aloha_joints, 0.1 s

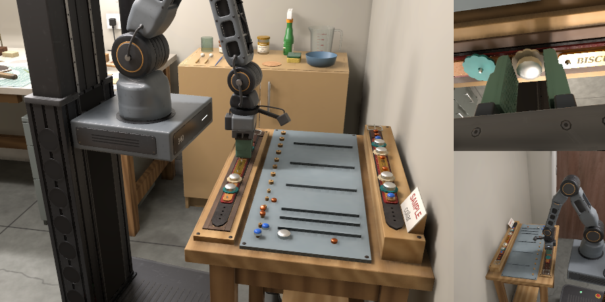R joints 2 23 142 0 15 168, 339 -9 32, 0 0 -100, 18 -98 0, 30. Torso joints 526. Base. Camera 654 -1089 528, -29 87 -41, 95 32 -1
[0.032, 0.402, 2.473, -0.001, 0.269, 2.925, 0.32, 0.526, 0.000, 0.000, 0.000]

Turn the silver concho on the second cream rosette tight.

[0.032, 0.402, 2.473, -0.001, 0.269, 2.921, 0.40, 0.526, 0.000, 0.000, 0.000]
